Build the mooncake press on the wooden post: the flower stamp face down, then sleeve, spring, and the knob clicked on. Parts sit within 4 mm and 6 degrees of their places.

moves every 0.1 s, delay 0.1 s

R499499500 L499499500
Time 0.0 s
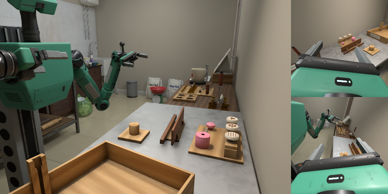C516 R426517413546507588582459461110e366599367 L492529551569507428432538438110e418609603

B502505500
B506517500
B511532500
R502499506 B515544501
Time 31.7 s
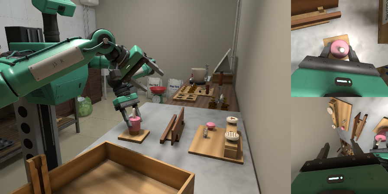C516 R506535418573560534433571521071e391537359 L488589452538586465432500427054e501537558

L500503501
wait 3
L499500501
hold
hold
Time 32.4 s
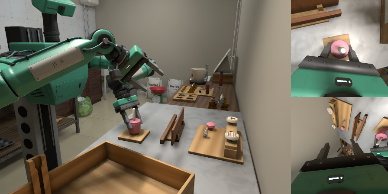C516 R506535418573560534433571521071e391537359 L488591452538586465432500427054e501538558

L499500501500500500522
hold
hold
hold
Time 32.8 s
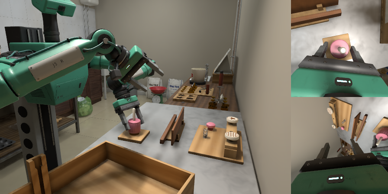C516 R506535418573560534433571521071e391537359 L488592452538586465432500427076e501538558

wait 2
L499492502
L498482503
L497467503
L498456503
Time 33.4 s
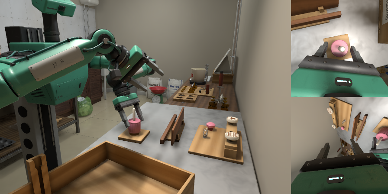C516 R506535418573560534433571521071e391537359 L487587453538586465432500427076e501537559

L508454503
L522460501500498500500
L538476498500496500500
L549493495500496500500
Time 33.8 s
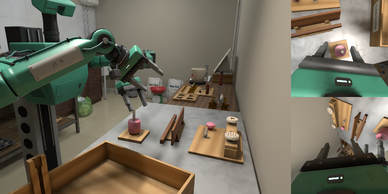C516 R506535418573560534433571521071e391537359 L493569453538586466433500426076e502527560

L555501495500496500500
L555502495500496500500
L555503495500495500500
L555504495499496499500
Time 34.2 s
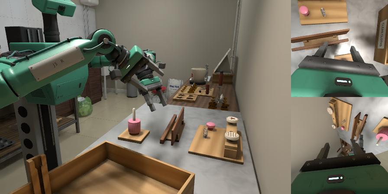C516 R506535418573560533432571521071e391537359 L514570450540586468437500422076e502527560

L554507495499496499500
L553511495500497499460
L552517495500498500460
L549522495500498500466e495510478
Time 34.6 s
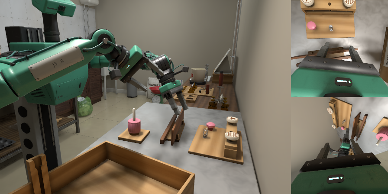C516 R506535418573560533433571521071e391537359 L537573447541586471442500419068e501529556

L546525496
L541525497
L530519498
L517512499
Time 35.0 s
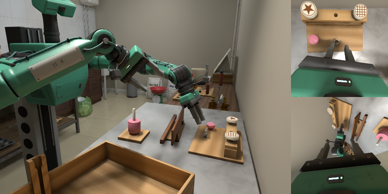C516 R506535418573560533433571521071e392537359 L559585444541587472443500418034e499534547

L507505500
L501502501499500499500
hold
L499499501
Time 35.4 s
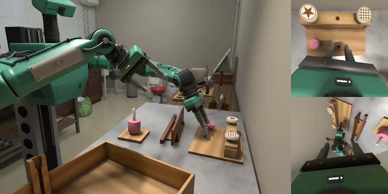C516 R506535418573560534433571521071e392537359 L562587444542586471443500418034e498536544

hold
hold
hold
L500504501
L501510501
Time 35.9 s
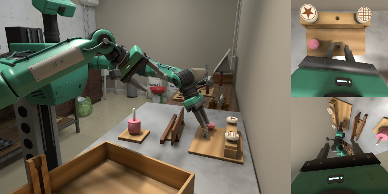C516 R506535418573560534433571521071e392537359 L562587443542586471443500418034e498536544

L502517500
L503519500
L503518501
L502513501
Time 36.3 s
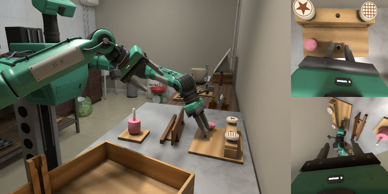C516 R506535418573560534433571521071e392537359 L563594443542586471443500418034e497540542

L500506501
hold
hold
hold
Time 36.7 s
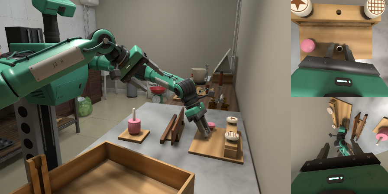C516 R506535418573560534433571521071e392537359 L564597443542586471443500418034e496542541

hold
L499499501500500500481
hold
hold
hold
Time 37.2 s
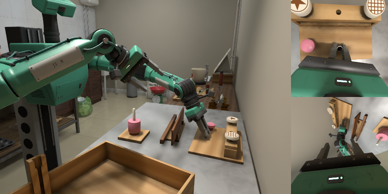C516 R506535418573560534433571521071e392537359 L564598443542586471443500418018e496542541

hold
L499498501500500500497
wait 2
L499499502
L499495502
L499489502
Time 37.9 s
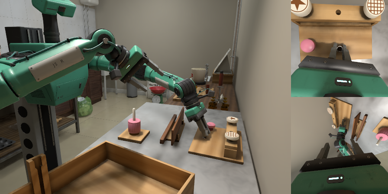C516 R506535418573560534433571521071e392537359 L564597443542586471443500418018e496542541

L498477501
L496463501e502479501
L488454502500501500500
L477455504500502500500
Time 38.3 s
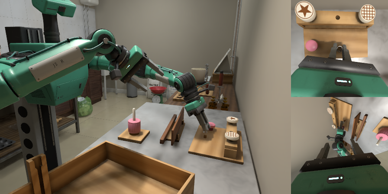C516 R506535418573560534432571521071e392537359 L563589443542586471443500418018e497537542

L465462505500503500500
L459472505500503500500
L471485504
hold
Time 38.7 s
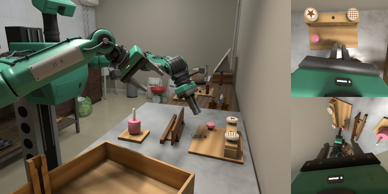C516 R506535418573560534433571521071e391537359 L551573444541586470440500420015e500529551

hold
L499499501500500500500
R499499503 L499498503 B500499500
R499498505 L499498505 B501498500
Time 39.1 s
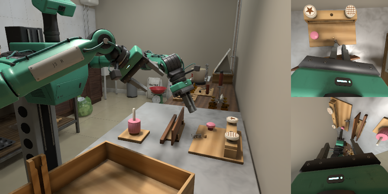C516 R506535418573560534432571521071e391537359 L548572445541586470440500420015e500528552

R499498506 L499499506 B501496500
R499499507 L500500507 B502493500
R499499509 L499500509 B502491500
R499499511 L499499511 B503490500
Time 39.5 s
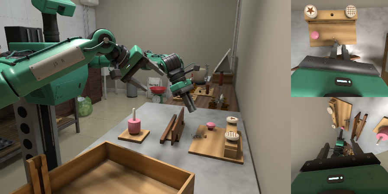C516 R506535418573560533432571521071e392537357 L548572445541586470440501420015e501528552

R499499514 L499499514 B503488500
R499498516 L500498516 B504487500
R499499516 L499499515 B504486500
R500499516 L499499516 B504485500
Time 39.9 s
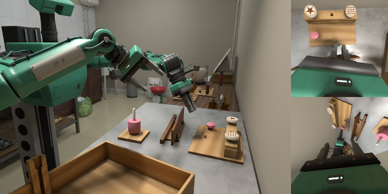C516 R506535418573560533432571521071e395537353 L548572445541586470440501420015e502529552

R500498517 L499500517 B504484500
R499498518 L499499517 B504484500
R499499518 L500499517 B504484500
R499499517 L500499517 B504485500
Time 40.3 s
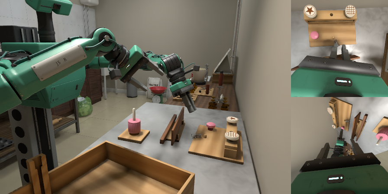C516 R506534418573560533433571521071e399537347 L548572445541586470440501420015e502529552

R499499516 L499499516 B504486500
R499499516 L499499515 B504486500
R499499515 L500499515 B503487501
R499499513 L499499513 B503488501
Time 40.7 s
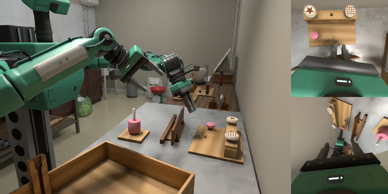C516 R506535418573560533433571521071e403537343 L548572445541586470440501420015e502529552

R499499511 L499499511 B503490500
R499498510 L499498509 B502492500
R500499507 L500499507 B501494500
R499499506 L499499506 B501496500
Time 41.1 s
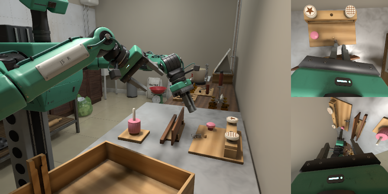C516 R506535417573560533433571521071e406538340 L548572445541586470440501420015e502530552

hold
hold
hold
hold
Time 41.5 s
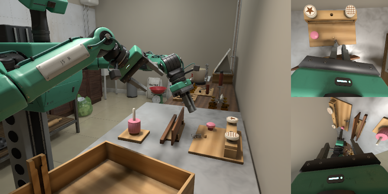C516 R506535417573560533433571521071e407538339 L548572445541586470440501420015e502530552

hold
L500501501500498501521
L501503501501496503500
L502507501502492506500
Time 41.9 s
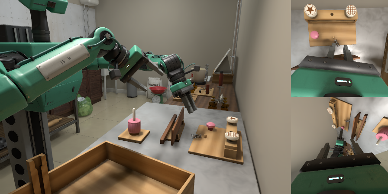C516 R506535418573560533433571521071e407538339 L548572445541586471442500419036e502530552

L503509501502488509500
L503511500502486511500
L504512501503486511500
L503512501503486511500
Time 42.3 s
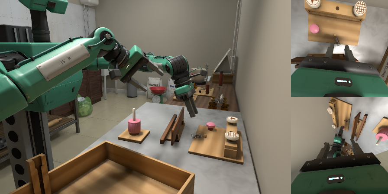C516 R506535418573560533433571521071e407538339 L550576445534592479454497411036e502531545

L503512501503485511500
L504512501503485511500
L504511500503485511500
L503511500502485511500
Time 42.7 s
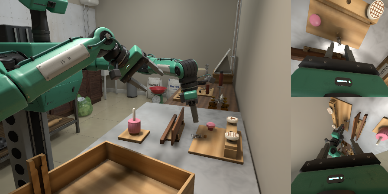C516 R506535418573560533433571521071e407538339 L552582445520598491478496403036e501532536

L503511500502486511500
L503511501503487510500
L502510500503487509500
L501507500502490507500
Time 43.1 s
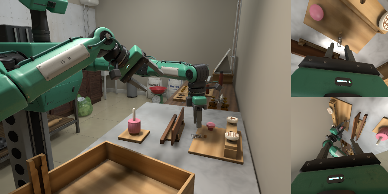C516 R506535418573560533433571521071e407538339 L554587444505600498499498400036e499534524

L500504501501494505500
hold
L499499502500499500500
hold
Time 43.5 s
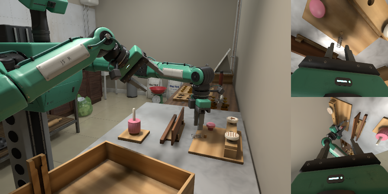C516 R506535418573560533433571521071e407538339 L554589444499600500507500400036e497535518

L499499501
hold
hold
hold
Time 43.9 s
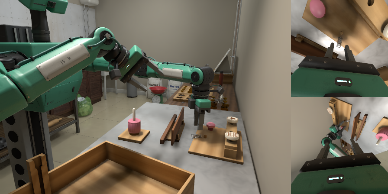C516 R506535418573560533433571521071e407538339 L554589444500600500507500400036e497535518

L500506501
L500514501
L500521501
L501522502
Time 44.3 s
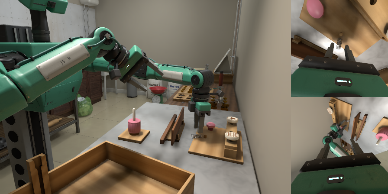C516 R506535418573560533433571521071e407538339 L554593444500600500507500400036e496536517

L500518501
L499511501
L499504501
hold
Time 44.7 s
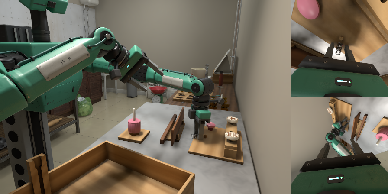C516 R506535418573560533433571521071e407538339 L555600444499600500507500400036e496540516

hold
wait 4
L498499502
hold
hold
